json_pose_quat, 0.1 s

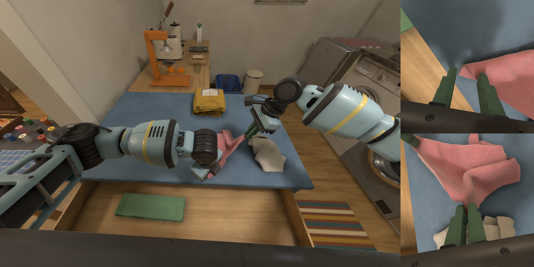R 550 -168 929, 0 31 -95, 99 15 5, 5. L 428 -16 834, 13 -9 -99, 76 -63 16, 31. Base. Head 3 48. Camera 182 4 1333, 67 3 -74, 5 -100 0
{"right": {"position": [0.550, -0.168, 0.929], "rotation": [0.100, -0.639, -0.753, -0.119], "gripper": 0.005}, "left": {"position": [0.428, -0.016, 0.834], "rotation": [0.069, 0.901, 0.426, 0.037], "gripper": 0.031}, "base": [0.000, 0.000, 0.000], "head": [0.052, 0.838]}

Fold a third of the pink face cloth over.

{"right": {"position": [0.550, -0.167, 0.930], "gripper": 0.007}, "left": {"position": [0.428, -0.016, 0.826], "rotation": [0.070, 0.902, 0.424, 0.037]}}
